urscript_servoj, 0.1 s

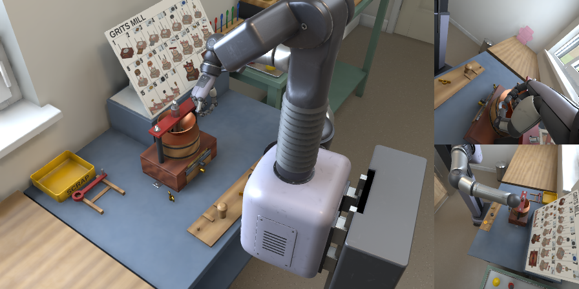R joints 94 80 76 73 -49 -85 -82, 414 -391 967, -18 4 -98, 28 96 -1, 7, tips 14 25 91, 15 51 92, 5 37 53, -9 36 47. Torso joints 817. Base. Camera -55 506 1795, 32 -65 -69, -90 -44 -1
servoj([1.6417, 1.3906, 1.3184, 1.2765, -0.8489, -1.4844, -1.4269])
rq_move(232)
set_thumb([0.014, 0.025, 0.091])
set_index([0.015, 0.051, 0.092])
set_middle([0.005, 0.037, 0.053])
set_ring([-0.009, 0.036, 0.047])
set_torso([0.817])
set_base([0.000, 0.000, 0.0000])

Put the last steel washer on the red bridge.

servoj([1.6772, 1.3081, 1.3255, 1.0747, -0.8148, -1.4322, -1.2527])
rq_move(255)
set_thumb([0.015, 0.029, 0.088])
set_index([0.016, 0.046, 0.089])
set_base([0.000, 0.000, 0.0001])
